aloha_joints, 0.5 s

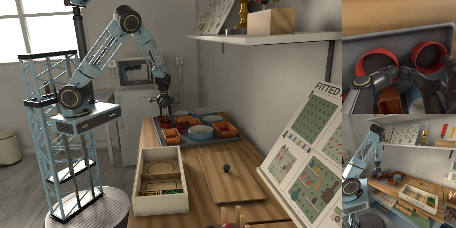R joints -28 38 39 121 -36 29 -29, 314 499 47, -6 9 -99, -52 85 11, 0, tips 0 -13 176, 30 95 176, 0 8 178, -30 95 176. Torso joints 428. Camera 1256 -890 604, -52 80 -30, 85 52 -6
[-0.492, 0.659, 0.678, 2.120, -0.629, 0.511, -0.509, 0.00, 0.000, -0.013, 0.176, 0.030, 0.095, 0.176, 0.000, 0.008, 0.178, -0.030, 0.095, 0.176, 0.428]

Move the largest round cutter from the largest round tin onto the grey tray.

[-0.492, 0.660, 0.678, 2.120, -0.629, 0.512, -0.509, 0.06, 0.000, -0.018, 0.175, 0.030, 0.094, 0.176, 0.000, 0.013, 0.177, -0.030, 0.095, 0.176, 0.428]
